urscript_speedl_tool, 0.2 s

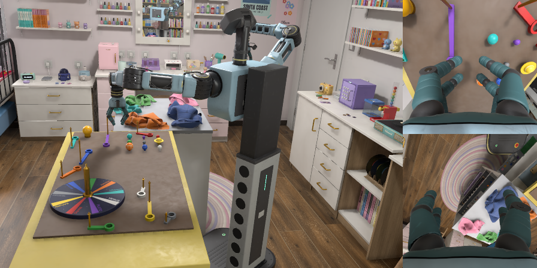R 265 394 2227, 0 100 0, -68 0 -73, 112, tips 19 -66 131, 19 66 131, -19 66 131, -19 -66 131. L -393 640 1791, 0 100 0, 96 0 29, 28, tips 19 23 130, 19 -21 130, -19 -21 130, -19 21 130. Base. Camera 766, 2 36 93, 100 -5 0

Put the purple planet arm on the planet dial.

speedl(in_tool([0.000, 0.000, 0.000, 0.00, 0.00, 0.00]), a=5) # right
rq_move(0) # right
set_thumb([0.000, 0.000, 0.000]) # right
set_index([0.000, 0.000, 0.000]) # right
set_middle([0.000, 0.000, 0.000]) # right
set_ring([0.000, 0.000, 0.000]) # right
speedl(in_tool([-0.075, -0.155, 0.128, -0.02, 0.00, 0.25]), a=5) # left
rq_move(212) # left
set_thumb([0.000, -0.007, 0.000]) # left
set_index([0.000, 0.008, -0.001]) # left
set_middle([0.000, 0.008, -0.001]) # left
set_ring([0.000, -0.008, -0.001]) # left
set_base([0.000, 0.000, 0.00])
